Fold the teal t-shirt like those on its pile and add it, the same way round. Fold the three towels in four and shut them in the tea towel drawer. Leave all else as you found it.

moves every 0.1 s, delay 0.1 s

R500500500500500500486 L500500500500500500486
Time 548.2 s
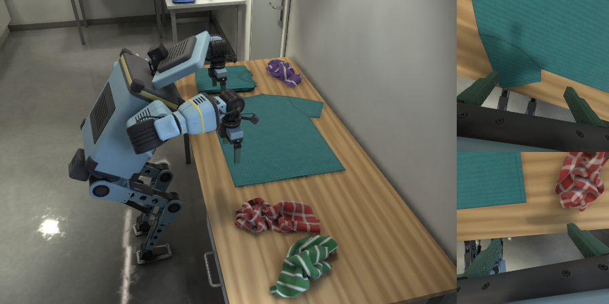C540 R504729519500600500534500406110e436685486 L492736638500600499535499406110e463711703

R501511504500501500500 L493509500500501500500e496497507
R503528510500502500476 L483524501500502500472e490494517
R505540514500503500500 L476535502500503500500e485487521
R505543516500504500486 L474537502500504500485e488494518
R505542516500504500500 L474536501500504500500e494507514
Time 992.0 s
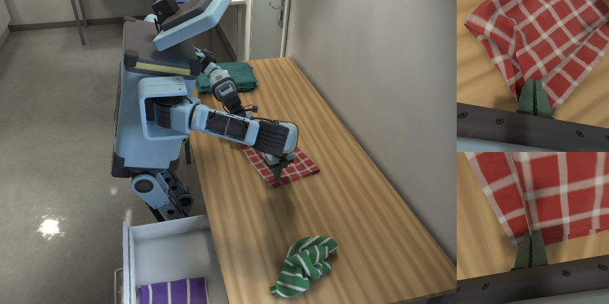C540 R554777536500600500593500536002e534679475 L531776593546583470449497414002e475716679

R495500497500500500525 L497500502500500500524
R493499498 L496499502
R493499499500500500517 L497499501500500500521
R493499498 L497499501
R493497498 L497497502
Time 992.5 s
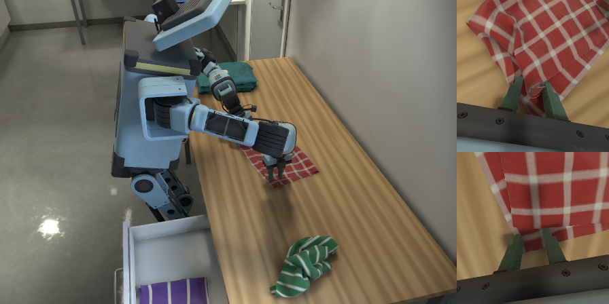C540 R551777535500600500593500536040e534679474 L530775594546583470449497414040e474716680

R494485497 L495487505
R495473497 L493476508
R497470497500502500500 L493474509501498502500
R498476496500506500500e498484492 L496478508501496503500
R501483496500510501500 L500484507501493506500
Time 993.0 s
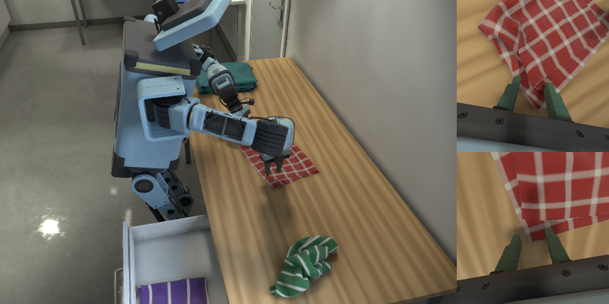C540 R548768533500600500594500535041e532673469 L527767597546584471450497413041e472712684

R503488496500513501500 L504489507502490508500
R505490496500515500500 L506490506503488508500
R504492495499516500500 L505492505503488508500
R504492496500516500500 L505492506502488509500
R504492496500515500500 L505492506502488509500
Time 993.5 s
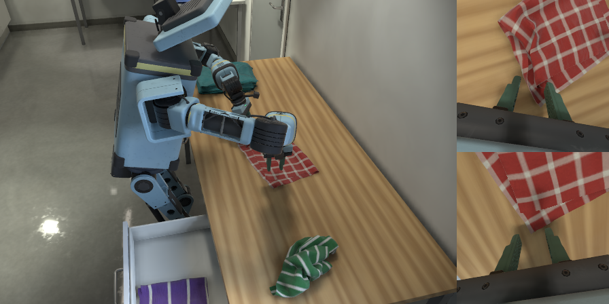C540 R549761531500600500599500511041e531670466 L529761601539590482467495406041e478709682

R504492496500515500500 L505492506502489508500
R505492496500515500500 L504492506502489508500
R505491496500515500500e498494497 L504492506503488509500
R504491496500515500500e498493497 L505491505503488509500
R504492496500515500500 L505491505502489508500
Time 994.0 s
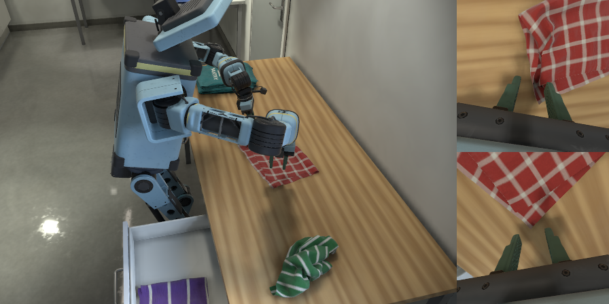C540 R552756529500600500598500483041e529668463 L531756604526596493490496401041e484706678

R504493495500516500500 L504492506502489508500
R505491496500516500500 L504491506502489508500
R504492496500514500500 L504492505502489508500
R502495498500509500500 L502495503502493505500
R501498499 L501498501501498502500
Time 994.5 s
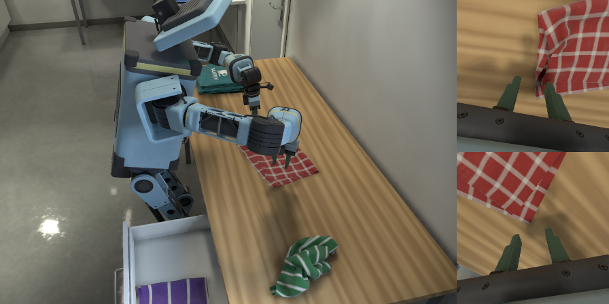C540 R554752526500600500590500456041e528666461 L534752607512599501511500401041e490703673

R500500500 L500500500
hold
hold
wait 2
L500501500
hold
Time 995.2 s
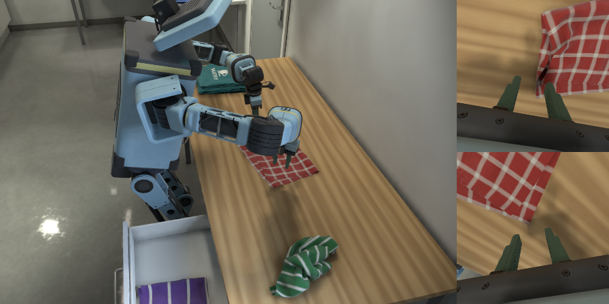C540 R554752526500600500588500453041e528666461 L534751607510599503513501401041e491703673

hold
hold
R499502500500496500500 L497501498499492500500
R499504500500492500500 L494502496499485500500
R498505500500491500500 L493503496499482500500
R499504500500491500500 L494503496498482500500
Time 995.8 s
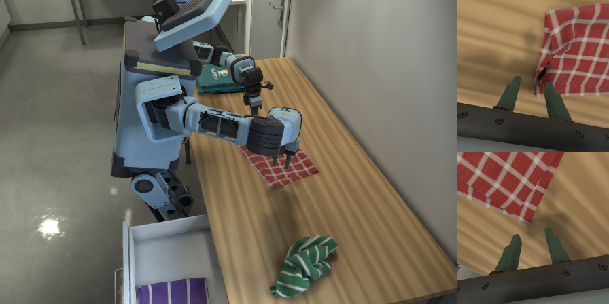C540 R554752526500600500591500458041e528666461 L533752606509600503523500403041e490704672

R498504500500491500500 L494503496498482501500
R498504501500491500500 L493503496498482501500
R498504500500491500500e501499503 L493503496499482500500
R499505500500491500500 L493503496499483500500
R499504501500491500500 L494502495498483500500
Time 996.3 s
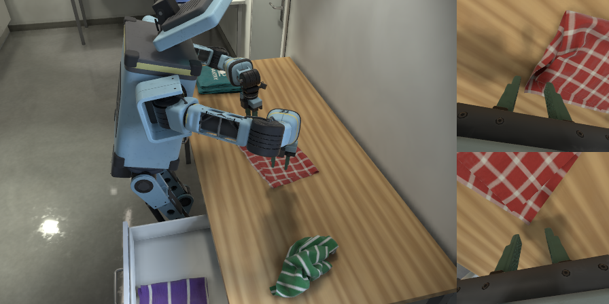C540 R553755526500600500597500474041e528667461 L529754604508600503555498416041e489708671

R498505500500491500500 L493504496498482501500
R499504500500491500500 L494503496499482500500e499503499
R498504500500491500500 L494503496499482500500e501498501
R498504500500491500500 L494503496498482500500
R498505500500491500500 L493503497498483501500
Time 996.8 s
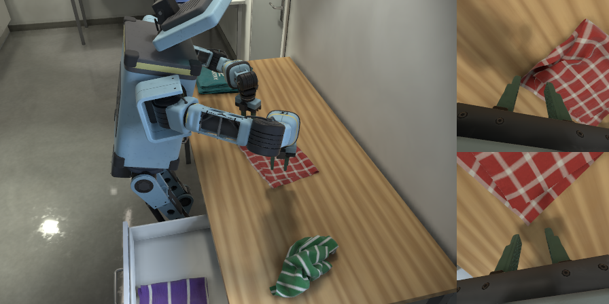C540 R552757527500600500600500491041e528668462 L525755602506600502579496439041e488710670

R499505500500491499500 L493504496499483501500
R499506501500491499500 L494505496499482500500
R498507501500491500500 L495507496499482500500e499503499
R498507501500492500500 L495509497499482501500e501498501
R498507501500492500500 L495509497499482501500e499501500
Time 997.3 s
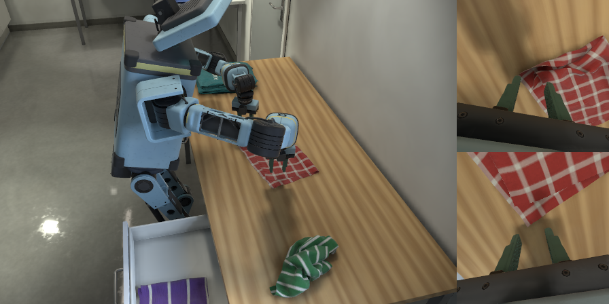C540 R551760527500600500600500508041e529669462 L522758600505600501595496468041e487713669

R498507501500491500500 L495509497499482500500
R498508501500491500500 L495510496499483500500
R498508501500492500500 L495510496499483501500
R498508500500492499500 L495510497500482501500
R498508500500491499500 L495510497500482500500
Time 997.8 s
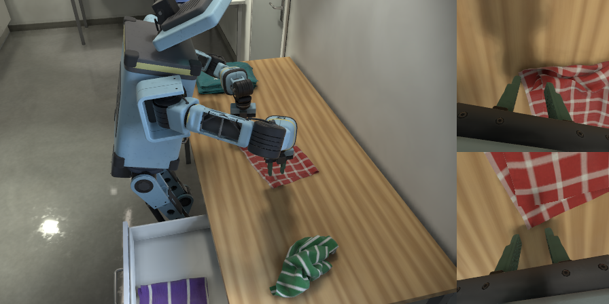C540 R550764527500600500597500523041e529671464 L519763598503600501600497501041e485717667

R498508500500491500500 L495510497499483500500
R499508501500492500500 L495509497499483501500
R499508501500492500500e502501504 L495510497499482501500
R498507501500492500500e502500504 L496509497500483500500
R499504501500495500500 L497506498500490500500
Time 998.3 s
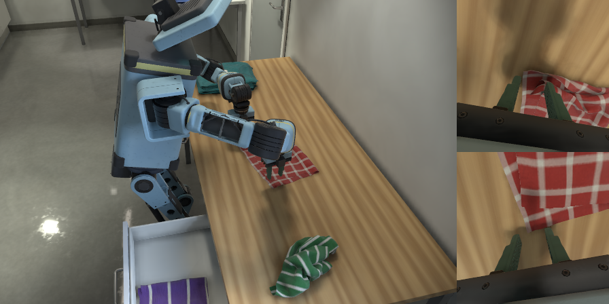C540 R549769528501600500592499539041e530673465 L517768597501600500594499534041e482722665

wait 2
L500500500500500500500
hold
R499501500 L500501500
R500507499 L500508500
R500513498 L499515500500500500497
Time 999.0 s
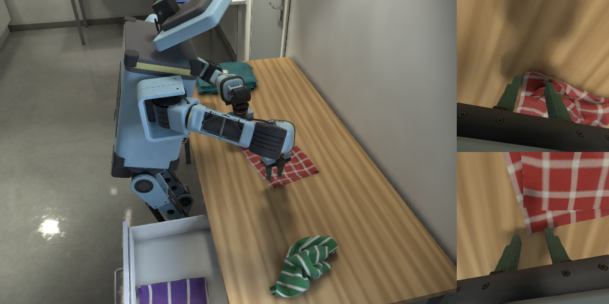C540 R549770528501600500590499543041e530673465 L516770596501600500590499543041e481724665

R500516498 L499518499
R501515498500500500497 L500518499
R501516498 L499518499
R501515498 L499517499
R500509499 L500510500
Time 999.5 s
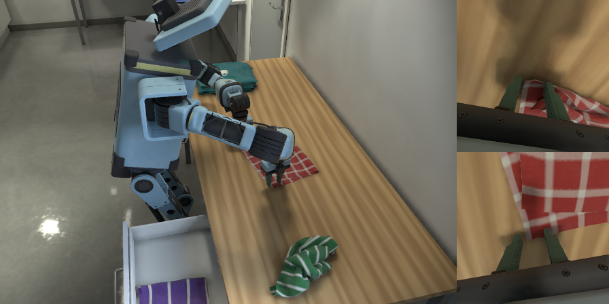C540 R549779527501600500590499543038e531678467 L515780596501600501590499543038e479726664

L500503500
hold
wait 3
R500501500 L500501500
R500502500 L500502500
R500503500 L500503500
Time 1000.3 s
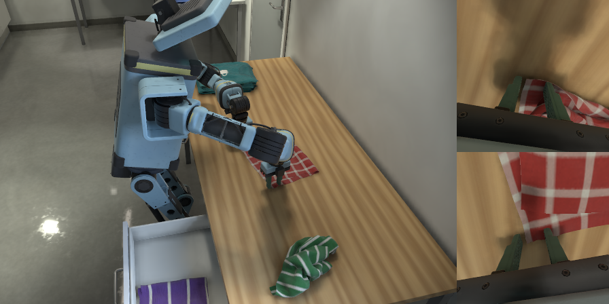C540 R549780527501600500590499543038e531679467 L515782596501600500590499543038e478727664

R500504500 L500504500
R500504500 L500504500
R500503500 L500503500
R500503500 L500504500
R500503500
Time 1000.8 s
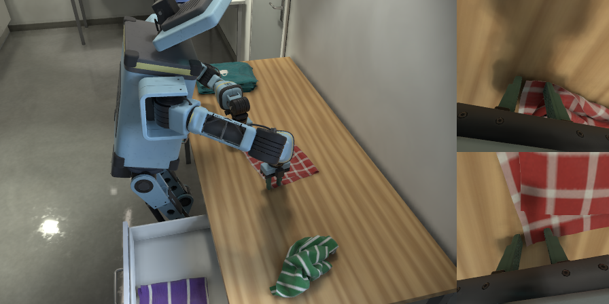C540 R549782527501600500590499543038e531680468 L515783596501600500590499543037e478728663

R500504500
R500504500500500500500 L500503500
hold
hold
R500503500
R500502500500500500500 L500503500499501501500
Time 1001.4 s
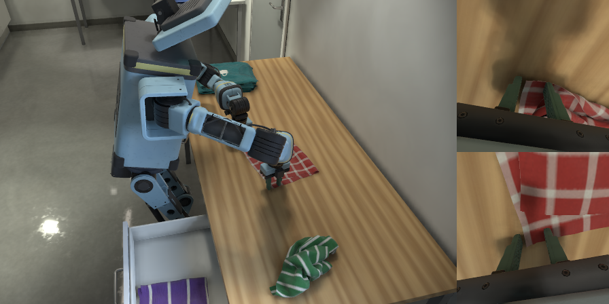C540 R549782527502600501590498543037e531681468 L515783596502600501590498543038e478728663

R501502500501500500495 L500503500499501501494
R502502501 L501503501
R502502501500500501494 L503503501500500501488
R503502501 L503503502
R503503501499500500490 L503503502500500501492
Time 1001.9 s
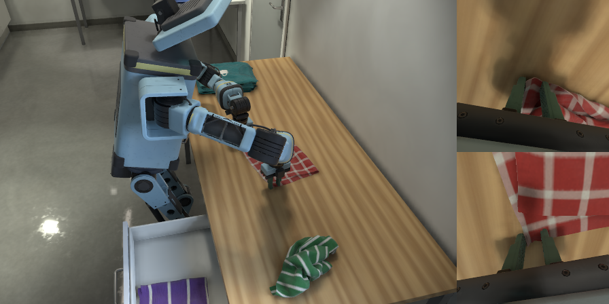C540 R550782527502600502591498542027e531681467 L516783596501600500591499542025e478727664

R504503501499500500490 L503503502
R503503501500500500496 L503503502500500500495
R503503501 L504503502
R503503500500500500497 L503503502500500500495
R504503501 L503503503
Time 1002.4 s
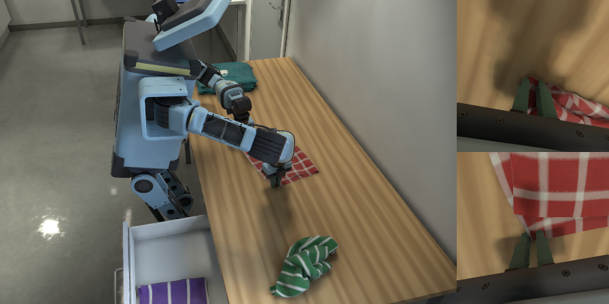C540 R551782528502600502590497542010e531681468 L518783597502600500591499542008e478727664

R504503501499500500495 L503503503500500501495
R504503501500500500495 L505503503
R504503500 L504503503
R503503500 L503503502
hold
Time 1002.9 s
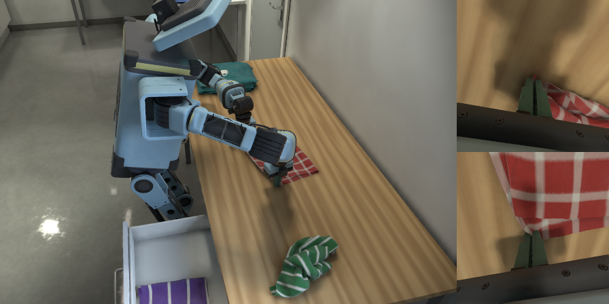C540 R553782529502600502590497542002e531681469 L519783597501600500591499542003e479726664

hold
hold
R501499500 L501498502501500499500
R501494500 L501493502
R501486500 L502486501
R500480501500500499500 L502480501501500499500
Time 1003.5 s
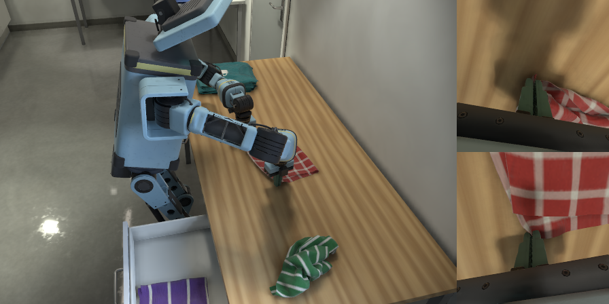C540 R553780529502600502590497542002e532681469 L519781598502600501591498542003e479726664

R499475501 L502474501
R500471501500500499500 L502470501501500499500
R500466502500500499500e498479493 L502464502501500498500
R499462502500501499500 L503460504502500498500e516475509
R499459503500501498500 L503458505502501498500e521463512
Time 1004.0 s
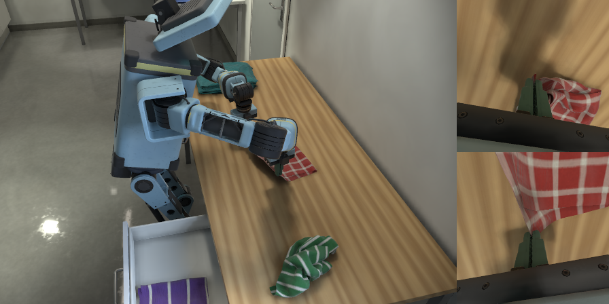C540 R553764529505600502590495542002e530673465 L521764599505600502591495542003e483721665

R499458504501501498500 L503457505501501498500e520457513
R499459504501502499500 L502459505501501499500e517457512
R499458504501502499500 L503458505501502499500e516455511
R499458504501502498500 L503458506501502498500e513454510
R499458503501502498500 L503457506501502498500e509458508
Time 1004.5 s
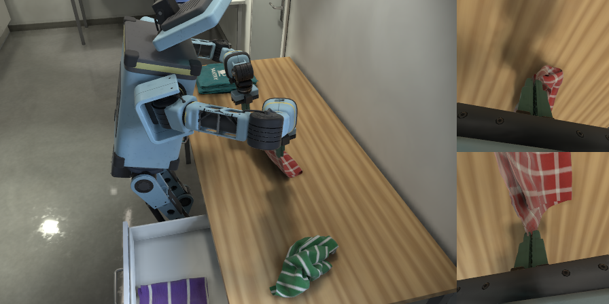C540 R553741531508600503591491540002e527661461 L523741602509600504592490539003e493699671

R499457504501502498500 L503457506e506458507
R499458504 L502458506501501499500e504460506
R498458504501502498500 L502458506501502498500e501458506
R498458504501502498500 L502458505501502498500e499460505
R497458504501502498500 L501457505501502498500e496458505
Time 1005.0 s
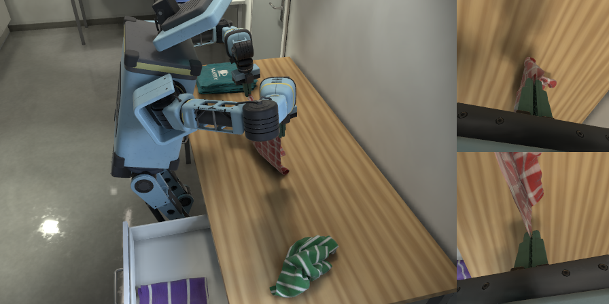C540 R552718533512599505592487536002e524651459 L524718605513599506592486536003e496676675

R496459505500502498500 L500458506501502498500e495462504
R495458505500502498500 L500458507e493465504
R495458505501501498500 L499458507500501498500e490463503
R496457505501501498500 L499457506501502497500e490466502
R495458505501502498500 L498458505501502498500e489468501
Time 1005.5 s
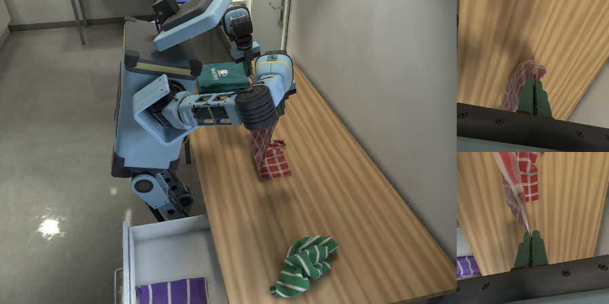C540 R550695536516599505593483533002e520641459 L524695608517598506593482533003e493655677

R495459505 L499458506501502499500e487467500
R495457505500502498500 L499457506501502498500e486469500
R495458505501502498500 L499458506500502498500e484469499
R495459505501502498500 L499459506500501498500e483471500
R496462504 L499461506501501498500e483471498
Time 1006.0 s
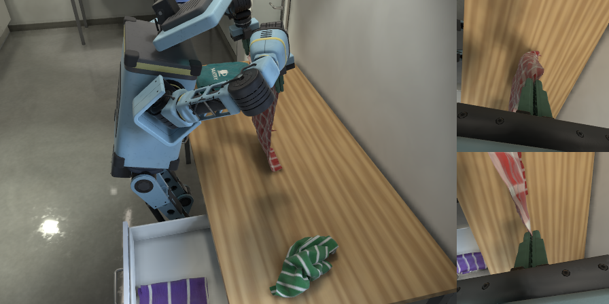C540 R547672539520598506593479530002e516631461 L524672611520598506593479529003e486638678

R496468503500501499500e496490505 L499468505501501498500e486477497
R497473503501501499500e496490506 L500473504e489483497
R498480502500502499500 L500480503500501499500e492487496
R498481502 L500481502e490485496
R498489501 L499488502e492490498
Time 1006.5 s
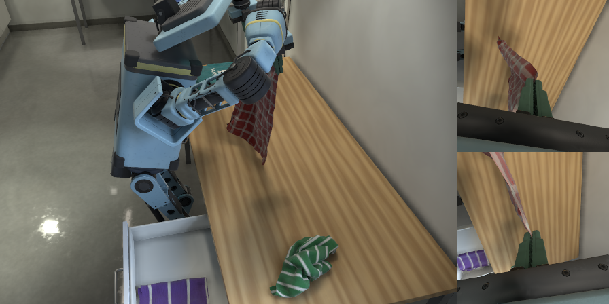C540 R545657540522597506593477527002e513624465 L524657614523597507593476528003e479626676

R499493501 L499493501e495494499
hold
hold
R501501500
hold
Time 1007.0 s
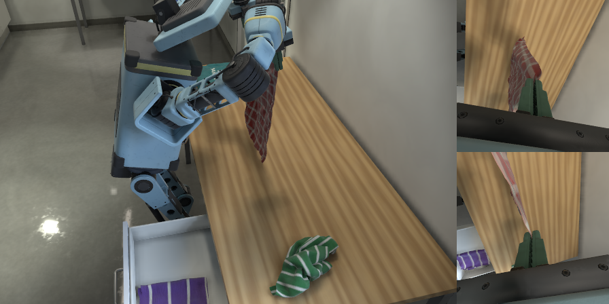C540 R545655541522597506593477527002e513623466 L523655614523597507593476527003e476624676

hold
hold
hold
hold
hold
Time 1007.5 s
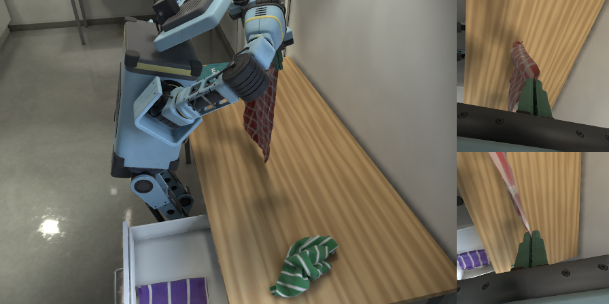C540 R545655541522597506593477527002e513623466 L523655614523597507593476528003e476624676

hold
hold
hold
hold
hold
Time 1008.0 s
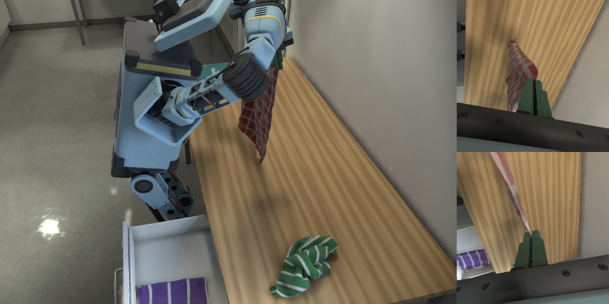C540 R545655541522597506593477527002e513623466 L523655614523597507593476528003e476624676

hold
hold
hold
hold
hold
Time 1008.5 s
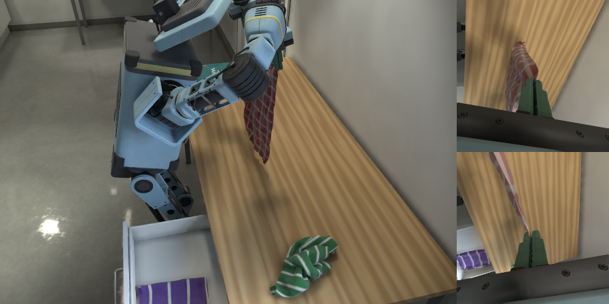C540 R545655541522597506593477527002e513623466 L523655614523597507593476528003e476624676

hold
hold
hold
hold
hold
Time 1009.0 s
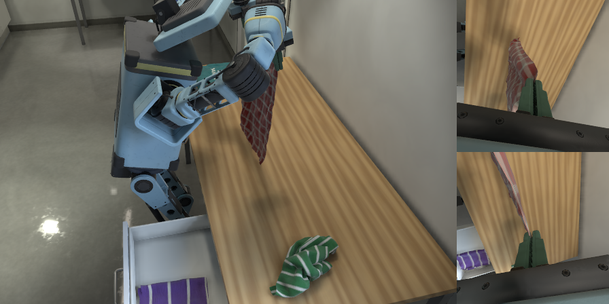C540 R545655541522597506593477527002e513623466 L523655614523597507593476528003e476624676

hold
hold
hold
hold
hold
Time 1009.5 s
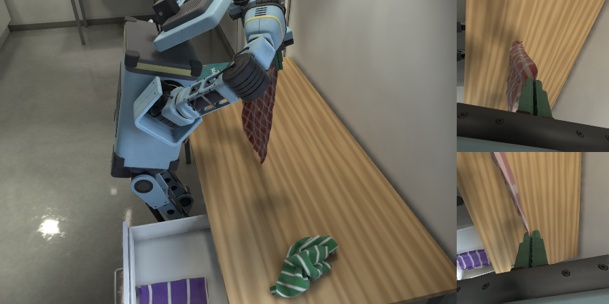C540 R545655541522597506593477527002e513623466 L523655614523597507593476528003e476624676

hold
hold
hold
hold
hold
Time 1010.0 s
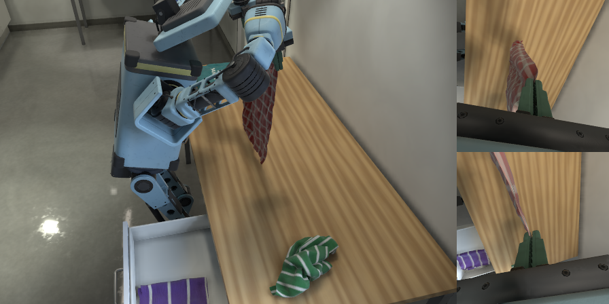C540 R545655541522597506593477527002e513623466 L523655614523597507593476528003e476624676

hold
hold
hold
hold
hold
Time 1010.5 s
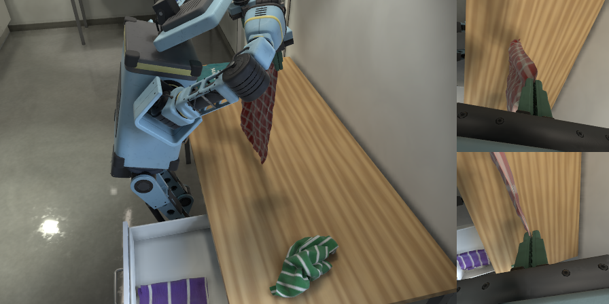C540 R545655541522597506593477527002e513623466 L523655614523597507593476528003e476624676

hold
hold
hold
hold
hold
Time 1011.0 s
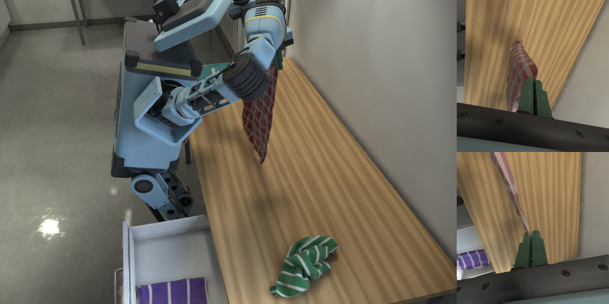C540 R545655541522597506593477527002e513623466 L523655614523597507593476528003e476624676

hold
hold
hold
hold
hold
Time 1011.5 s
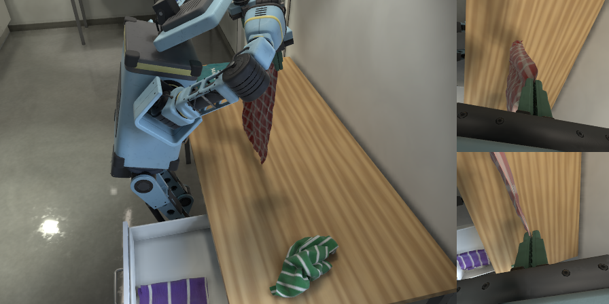C540 R545655541522597506593477527002e513623466 L523655614523597507593476528003e476624676

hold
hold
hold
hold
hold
R490501497500501501500 L493501497500502501500
